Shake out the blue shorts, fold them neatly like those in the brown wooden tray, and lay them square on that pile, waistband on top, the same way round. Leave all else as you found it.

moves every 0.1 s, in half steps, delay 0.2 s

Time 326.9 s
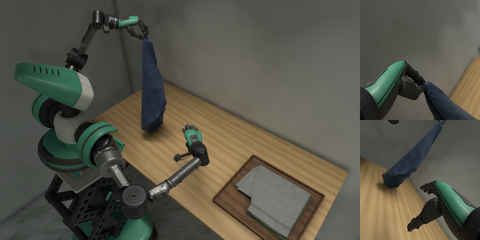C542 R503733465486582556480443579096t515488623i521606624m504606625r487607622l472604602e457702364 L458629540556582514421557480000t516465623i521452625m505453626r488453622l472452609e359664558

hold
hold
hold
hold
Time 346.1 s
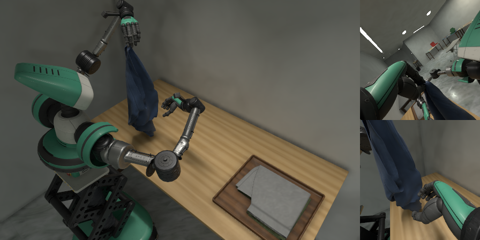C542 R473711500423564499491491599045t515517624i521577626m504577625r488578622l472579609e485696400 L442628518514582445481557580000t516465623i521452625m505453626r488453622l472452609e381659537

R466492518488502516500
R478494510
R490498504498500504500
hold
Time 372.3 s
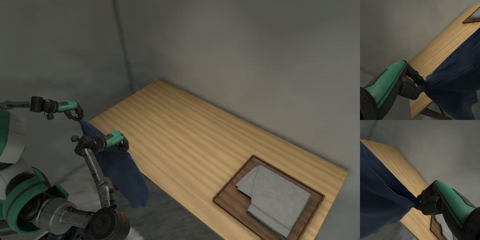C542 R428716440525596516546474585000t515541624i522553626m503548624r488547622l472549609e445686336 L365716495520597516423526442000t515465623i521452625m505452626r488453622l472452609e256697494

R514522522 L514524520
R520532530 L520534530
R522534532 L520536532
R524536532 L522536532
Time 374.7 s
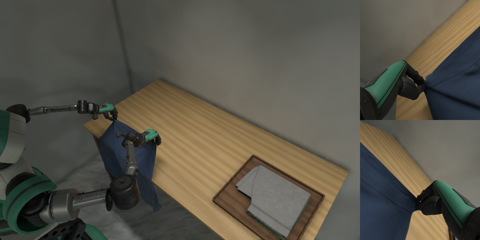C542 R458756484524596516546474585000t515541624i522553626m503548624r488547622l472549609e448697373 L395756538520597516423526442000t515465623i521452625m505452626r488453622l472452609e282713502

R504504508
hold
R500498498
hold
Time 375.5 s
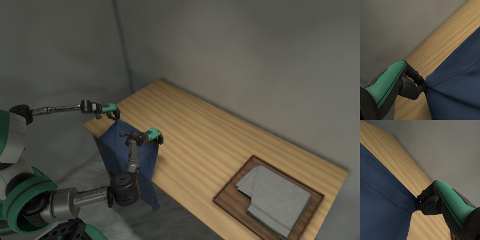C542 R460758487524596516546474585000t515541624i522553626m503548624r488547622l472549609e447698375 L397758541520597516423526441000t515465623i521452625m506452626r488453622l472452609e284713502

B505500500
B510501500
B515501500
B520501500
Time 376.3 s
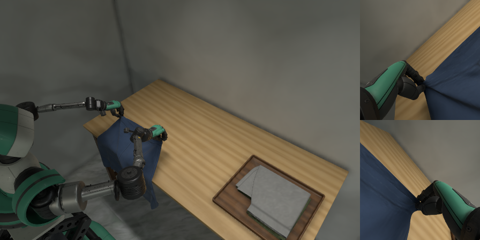C542 R466758495525596516546474585000t515541624i522553626m503548624r488547622l472549609e454698384 L403758550520597516423526441000t515465623i521452625m505452626r488453622l472452609e291713511

B536502500
B539502500
B540502500
B541502499
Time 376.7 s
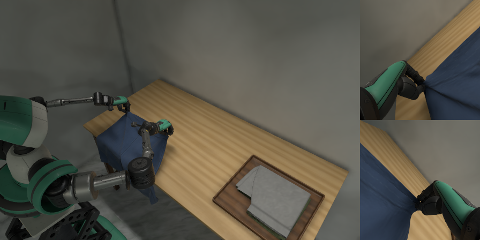C542 R475758507525596516547474585000t515541624i522553626m503548624r488547622l472549609e463698395 L412758561520597516423526441000t515465623i521452625m505452626r488453622l472452609e300713522

B541502500
B542502499
B541502500
B539502499
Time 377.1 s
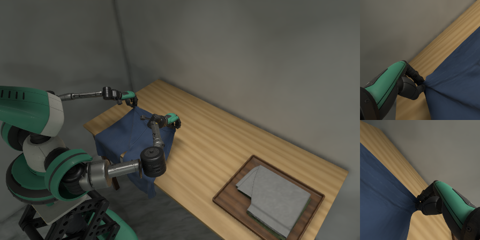C542 R486758520525596516547474584000t515541624i522553626m503548624r488547622l472549609e473698408 L423758574520597516423526441000t515465623i521452625m505452626r488453622l472452609e310713535

B537502500
B535502500
B532502500
B528501500
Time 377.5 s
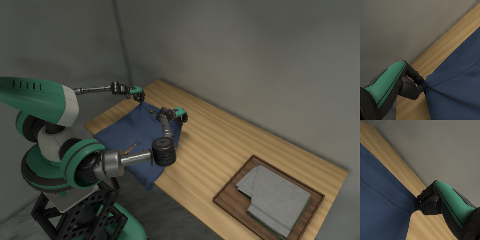C542 R494758531525596516547474584000t515541624i522553626m503548624r488547622l472549609e480698417 L431758585520597516423526441000t515465623i521452625m505452626r488453622l472452609e318713545

B524501500
B520501500
B516501499
B511501499
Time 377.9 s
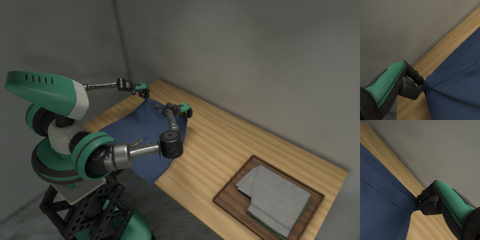C542 R501758539524596516547474584000t515541624i522553626m503548624r488547622l472549609e487698427 L438758594520597516423526441000t515465623i521452625m505452626r488453622l472452609e325713554

B507500500
hold
hold
hold
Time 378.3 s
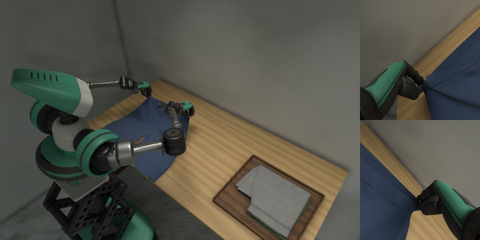C542 R504758543525596516547474584000t515541624i522553626m503548624r488547622l472549609e490698431 L441758597520597516423526442000t515465623i521452625m505452626r488453622l472452609e328713558

hold
hold
hold
hold
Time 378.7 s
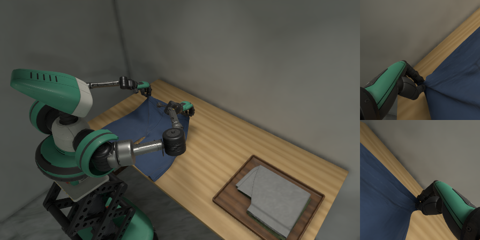C542 R503758542525596516547474584000t515541624i522553626m503548624r488547622l472549609e491698431 L441758597520597516423526442000t515465623i521452625m505452626r488453622l472452609e328713558

hold
R504508506 L504508504
R510520512500502500500 L508518510500498500500
R514528516 L512528516
R514530518498502500500 L514530518500496502500
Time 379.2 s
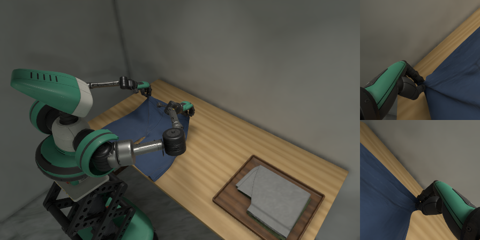C542 R504759543525596516547474584000t515541624i522553626m503548624r488547622l472549609e490699432 L441759597520597516423526442000t515465623i521452625m505452626r488453622l472452609e329714558

R516532518498502500500 L516532518
R516534518 L514534518500496502500
R516536518498502502500 L514536518498496500500
R516534518498504502500 L514538518498496500500
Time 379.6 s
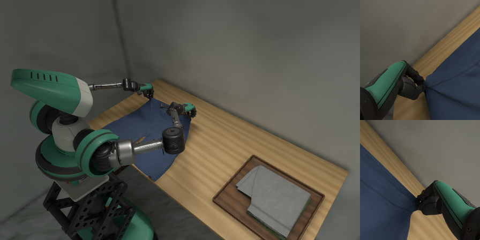C542 R507766547525596515548475584000t515541624i522553626m503548624r488547622l472549609e489702437 L444765601519597516424525440000t515465623i521452625m505452626r488453622l472452609e335717558

R514536518498506502500 L514538518498494502500
R514536516498506500500 L514536516498494504500
R514536516498506500500e484514532 L512534514498494502500
R514532514498506502500 L512534514500494502500
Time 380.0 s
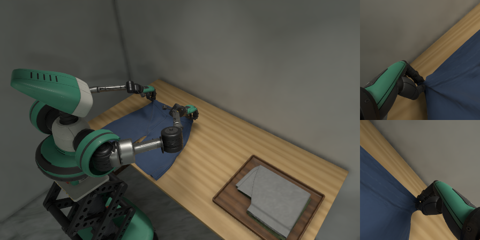C542 R510772550524596513550477583000t515541624i522553626m503548624r488547622l472549609e487705441 L447772604518597515426523437000t515465623i521452625m506452626r488453622l472452609e339719557

R510530514498506502500 L510532512500494502500
R508528510498506500500 L508528510500494502500
R506516506 L504516508
R502504502500502500500
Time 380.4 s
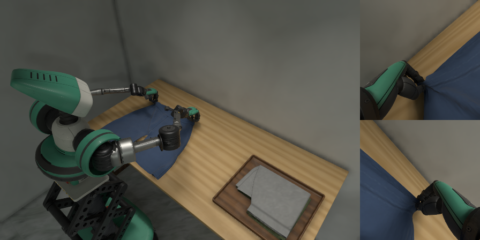C542 R512779553523597510554479581000t515541624i522553626m503548624r488547622l472549609e484708447 L449779607516598515428521434000t515465623i521452625m506452626r488453622l472452609e345722555

L500498500500500500500
hold
hold
Rt505535481i497477489m502493496r500501500l500501500 L500500500t504470487i497518491m500510494r500498500l500498500
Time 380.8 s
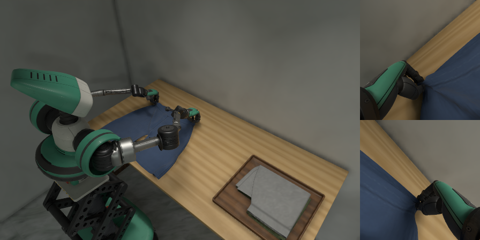C542 R513781554523597509556479580000t515541624i522553626m503548624r488547622l472549609e483710449 L450781608515598514429521433000t515465623i521452625m506452626r488453622l472452609e347723555

Rt503518491i499492496m501504499r499511501l498508502 Lt502484494i499504497m499497498r499489501l497490502
Rt500488500i499514500m500522502r499521501l497521502 Lt500508501i500482502m500481500r499479501l498477502
Rt500471501i499523500m499525502r500528501l500527500 Lt500523502i500470501m500470501r498469501l500471500
Rt500468501i498522499m500520500r501519499 Lt500526502i499472500m501477500r501480499
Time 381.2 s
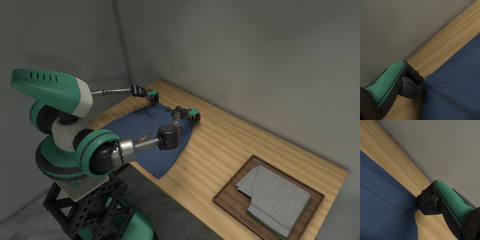C542 R513782554523597509556479580000t515542624i522553626m505550625r487550622l472552610e483710449 L450781608515598514429521433000t515464623i522451625m502452626r487450622l472448610e347723555

Rt500480500i500517499m500514499r501509498 Lt500517501m501486499
Rt500494499i500507499m500507499r500506499l501507499 Lt500505500i500495499m501494499r501496499l501495499
R500498500
Rt500501500 Lm500499500
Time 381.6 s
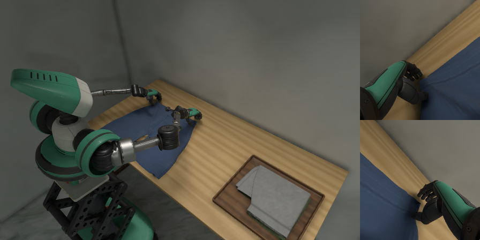C542 R513781554523597509556479580048t515513625i521577626m504576625r488575622l472578610e483710449 L450781608515598514429521433049t515486625i521421626m504423626r487423622l472420610e347723555

Lr500499500
hold
R500498500 L500496500
R500496500
R500494500 L500494500
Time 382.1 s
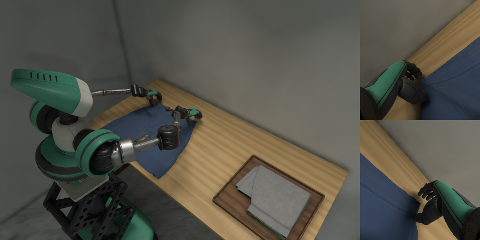C542 R513781554523597509556479580051t515514624i521580625m504580625r487580622l472582609e483710449 L450781608515598514429521433051t515487625i521420625m504420625r487420622l472418609e347723555

R498492500 L500492500
R500492498 L500490500
R500490498 L500490500
R500486498498496502500 L500486498498502500500
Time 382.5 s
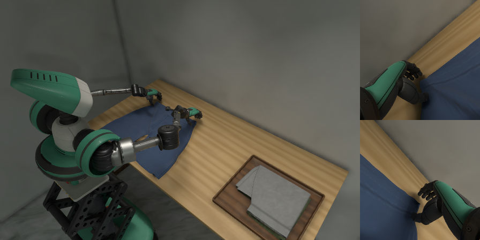C542 R513781554523597509556479580051t515514624i521580625m504580625r487580622l472582609e483709449 L450780608515598514429521433051t515487625i521420625m504420625r487420622l472418609e347722555

R498480500498494502500 L498480498498502502500
R498474498498492502500 L498474498498502502500e496480508
R496470496498494502500 L498472498498504502500
R496468496496494502500 L496470498498504502500
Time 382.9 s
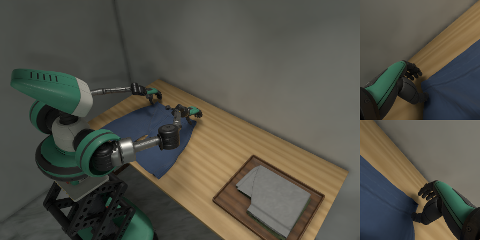C542 R513778554522597509554480582051t515514624i521580625m504580625r487580622l472582609e484708448 L450778608515598513428520433051t515487625i521420625m504420625r487420622l472418609e346721555

R496468496496490500500 L496468494498504504500
R496472496496482498500e508476488 L494466492498508504500
R496476492494476498500 L494466490496510504500
R496476492494472498500 L492466486496512504500
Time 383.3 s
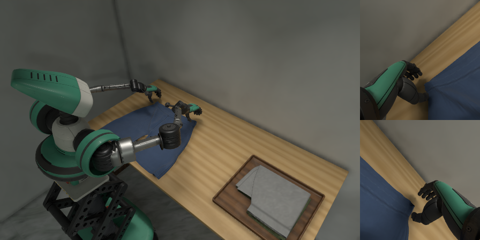C542 R512771553521597508548483586051t515514624i521580625m504580625r487580622l472582609e485704446 L449771607513598512426517435051t515487625i521420625m504420625r487420622l472418609e345717557

R494476492494470498500 L490464482496512504500
R494476490494470498500 L486462478496512504500
R494476490494470498500 L486462474496512504500
R492476490494470498500 L484460472498512504500
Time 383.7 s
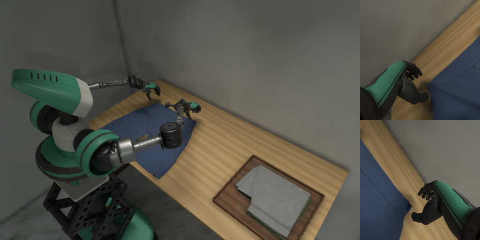C542 R511767552521597508533485593051t515514624i521580625m504580625r487580622l472582609e487701443 L448765604511599509421514440051t515487625i521420625m504420625r487420622l472418609e342715558

R494480488494470498500 L484460470498512504500
R492480488494470498500 L482458466496512504500
R494482490496474498500 L484464468496512504500
R496488492498484498500 L488476480
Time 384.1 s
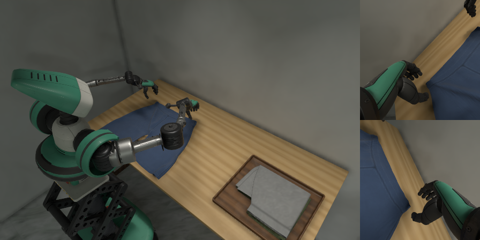C542 R510763550521597508513489599051t515514624i521580625m504580625r487580622l472582609e488699440 L444758599509599507416511447051t515487625i521420625m504420625r487420622l472418609e338712559

hold
R500500500498500500500
hold
hold
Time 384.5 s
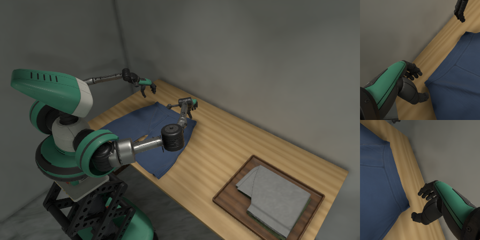C542 R509760548521597509500490600051t515514624i521580625m504580625r487580622l472582609e489699438 L442753594508600505413509451051t515487625i521420625m504420625r487420622l472418609e335710559

R498500498500498500500t500502500i500499500m500499500r500499500 L496500476500506500500t500498500i500501500m500501500r500501500l500501500
R500502498500496500500t500503500r500498500l500497500e500496500 L492498452500514502500t500496500i500502500r500502500l500503500e482492500
R500504498502494500500t500509499i500496500m500498500 L490498434498520504500t500491499i500505500m500503500l500502500
R502504500502494500500t500502500i500499500m500500501l500498500 L492498432498522504500t500498500i500501500m500501500
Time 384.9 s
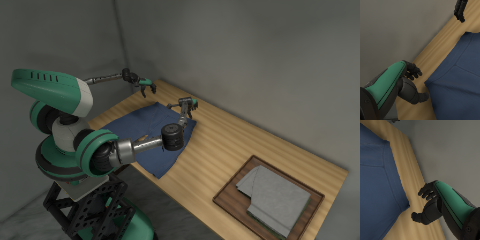C542 R509761548521597508500491600051t515514624i521580625m504580625r487580622l472582609e489699438 L442753593508600504413509452051t515486625i521421625m504420625r487420622l472418609e334710559

R500506500502492500500t500507499i500496500m500498500 L492502426498522504500t500501500m500501500
R502506500500492498500t500497500i501500500m500499500 L494500426500522502500i500499500
R502506498500492498500i500501500 L494498422498524502500
R502504500502492500500i500501500 L496498420498526504500
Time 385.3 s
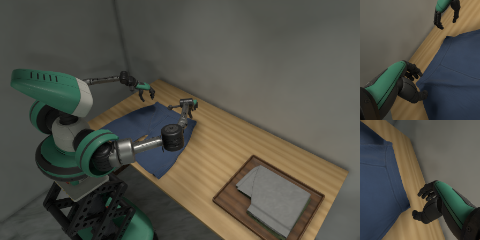C542 R509762548520597511495490599041t515521624i521576625m504578625r487578622l472580609e489699438 L439753577505600503406506467045t515482625i521423625m504422625r487422622l472420609e329709559

R500504500502492500500 L496498418498526504500
R500506500502492500500 L498500416498526504500
R502508498500492500500 L500500414498526504500e506494502
R502506498500492500500 L504498414498526504500
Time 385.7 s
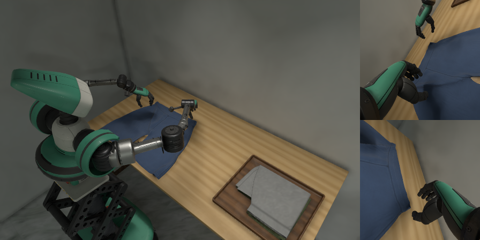C542 R510763548520597512489490599045t515517624i521577625m504578625r487578622l472580609e489701438 L438753561504600502401504484046t515483625i521423625m504422625r487422622l472420609e328710559

R502506500502492498500 L506498414498528504500
R500506500502490498500 L508500412498528504500
R502506498502490500500 L510500410500524504500
R502506500500490500500 L512500410500520502500
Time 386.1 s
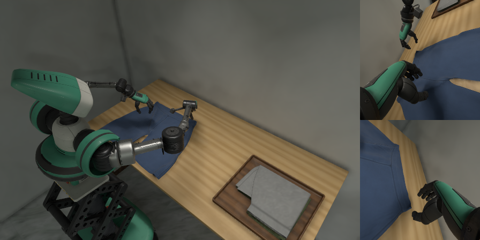C542 R510764548520597514484489598045t515517624i521577625m504578625r487578622l472580609e489704438 L439753544501600500400501503046t515483625i521423625m504422625r487422622l472420609e331709559

R502508498500492500500 L516500408500518502500
R500506500502490498500 L518502408500516502500
R502506500502490498500 L522504406500516502500
R502506500502490500500 L522506406500516502500e560502492
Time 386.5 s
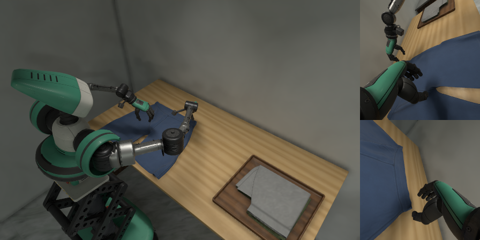C542 R510766548519597516477488597045t515517624i521577625m504578625r487578622l472580609e488706438 L441753526499600501401499517046t515483625i521423625m504422625r487422622l472420609e340711559

R500506500500492500500 L524508406500516502500e564502490
R500506500502492500500 L526508406500516502500e570504484
R500508500502490500500 L528510408500516502500e572510480
R502506500502490498500 L530510410500516500500e572508476
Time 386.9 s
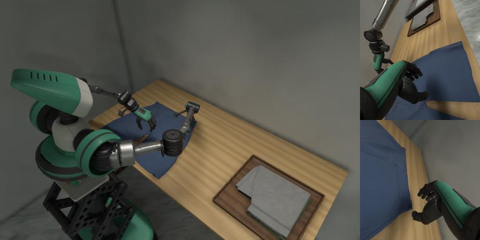C542 R511767548519596518471488595045t515517624i521577625m504578625r487578622l472580609e488708438 L446755507498600501404498528046t515483625i521423625m504422625r487422622l472420609e353712557

R502506498500492498500 L530512412500516500500
R500508498500492500500 L530512414500516500500
R500504500500492500500 L528512418500514502500
R500504500502492500500 L528514422500514502500
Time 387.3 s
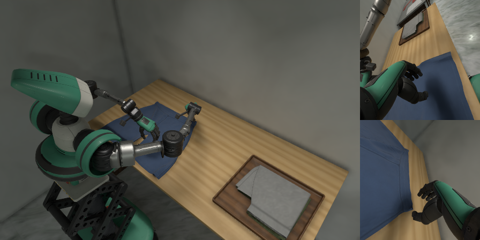C542 R511769548518596520465487593045t515517624i521577625m504578625r487578622l472580609e487710439 L451757489497600502408496538046t515483625i521423625m504422625r487422622l472420609e367713551

R502506500502492500500 L526516426500514500500
R502508500502492500500 L526518430500514500500
R502506500500492498500 L526520436500512502500
R500504500500492498500 L524524440500512502500
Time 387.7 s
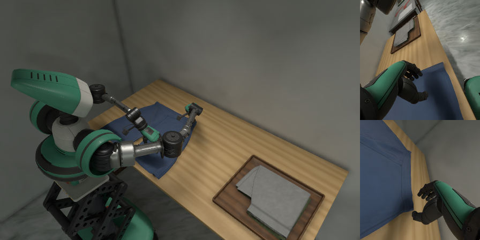C542 R511770548517596522460486591045t515517624i521577625m504578625r487578622l472580609e487712440 L456760475496600503412495546046t515483625i521423625m504422625r487422622l472420609e377715545

R500504500500492500500 L522532446502510502500e540506460
R500504498500492500500 L522540450502510502500
R500504498500494500500 L522542454502508502500
R500504500502494500500 L518542458500508502500
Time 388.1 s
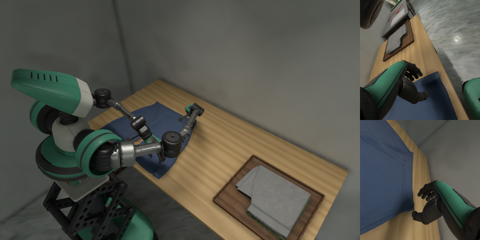C542 R511771549516596523454486588045t515517624i521577625m504578625r487578622l472580609e486713441 L461766462494600504416492554046t515483625i521423625m504422625r487422622l472420609e388717534

L512526474
hold
L500500500500500498500
hold
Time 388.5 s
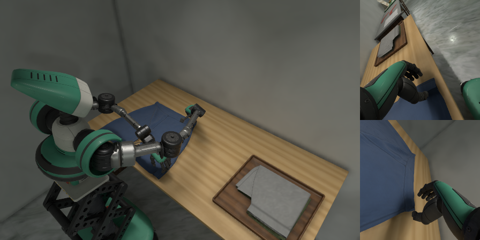C542 R511772548515596525451486586045t515517624i521577625m504578625r487578622l472580609e485714442 L465773455492600505419491558046t515483625i521423625m504422625r487422622l472420609e391720529

hold
hold
hold
L500498500
hold
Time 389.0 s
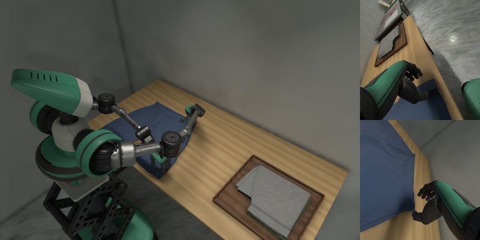C542 R511772549515596525451486586045t515517624i521577625m504578625r487578622l472580609e485714442 L465773455493600505419492558046t515483625i521423625m504422625r487422622l472420609e391720529

hold
R506518504 L502514498e498518492
R512536506 L504530494e496536484
R512544508 L502538492e496536484
R508536506 L502532494e498524488
R502530504 L502526498e496520490
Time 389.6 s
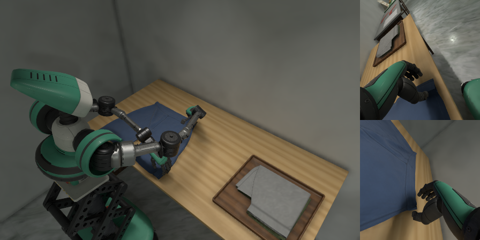C542 R513777550515596525451486586045t515517624i521577625m504578625r487578622l472580609e483717446 L465778454493600505419491558046t515483625i521423625m504422625r487422622l472420609e390725527

R502524500 L500524498e494522490
R500518500500500498500 L498520498e492524492
R500514498 L498516500e494522492
R498508500 L500508500e496514496
